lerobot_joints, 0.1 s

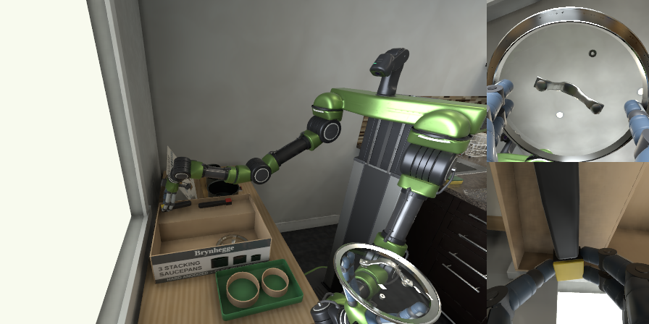R joints 9 55 51 -37 -82 -93, 819 -402 159, 34 -1 -94, 3 100 0, 24, tips 0 -20 144, 12 21 146, -12 21 146. L joints 10 10 87 -140 -84 85, 514 369 365, 0 0 100, -17 99 0, 122, tips 0 72 147, 12 -67 149, -12 -68 149. Torso joints 557. Base. Camera 923 515 768, -44 -80 -40, -88 47 3
{"right_j1.pos": 9.3, "right_j2.pos": 54.9, "right_j3.pos": 50.8, "right_j4.pos": -37.5, "right_j5.pos": -81.8, "right_j6.pos": -93.0, "right_grip.pos": 19, "right_thumb_x.pos": 0.0, "right_thumb_y.pos": -19.6, "right_thumb_z.pos": 143.9, "right_index_x.pos": 11.5, "right_index_y.pos": 20.9, "right_index_z.pos": 146.3, "right_middle_x.pos": -11.5, "right_middle_y.pos": 21.1, "right_middle_z.pos": 146.3, "left_j1.pos": 10.1, "left_j2.pos": 10.4, "left_j3.pos": 87.0, "left_j4.pos": -139.6, "left_j5.pos": -84.3, "left_j6.pos": 85.4, "left_grip.pos": 97, "left_thumb_x.pos": 0.0, "left_thumb_y.pos": 71.9, "left_thumb_z.pos": 146.7, "left_index_x.pos": 11.5, "left_index_y.pos": -66.8, "left_index_z.pos": 148.9, "left_middle_x.pos": -11.5, "left_middle_y.pos": -67.6, "left_middle_z.pos": 148.6, "t1.pos": 556.8, "forward.pos": 0.0, "left.pos": 0.0, "turn_left.pos": 0.0}

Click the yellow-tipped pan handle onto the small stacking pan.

{"right_j1.pos": 8.8, "right_j2.pos": 50.5, "right_j3.pos": 65.5, "right_j4.pos": -37.4, "right_j5.pos": -91.3, "right_j6.pos": -98.0, "right_grip.pos": 7, "right_thumb_x.pos": 0.0, "right_thumb_y.pos": 5.8, "right_thumb_z.pos": 131.7, "right_index_x.pos": 11.5, "right_index_y.pos": -2.2, "right_index_z.pos": 137.3, "right_middle_x.pos": -11.5, "right_middle_y.pos": -2.4, "right_middle_z.pos": 137.3, "left_j1.pos": 10.1, "left_j2.pos": 10.3, "left_j3.pos": 87.3, "left_j4.pos": -139.6, "left_j5.pos": -84.1, "left_j6.pos": 85.3, "left_grip.pos": 100, "left_thumb_x.pos": 0.0, "left_thumb_y.pos": 98.5, "left_thumb_z.pos": 131.2, "left_index_x.pos": 11.5, "left_index_y.pos": -90.2, "left_index_z.pos": 138.1, "left_middle_x.pos": -11.5, "left_middle_y.pos": -90.3, "left_middle_z.pos": 138.0, "t1.pos": 556.9, "forward.pos": -0.1, "left.pos": -0.2, "turn_left.pos": 0.0}
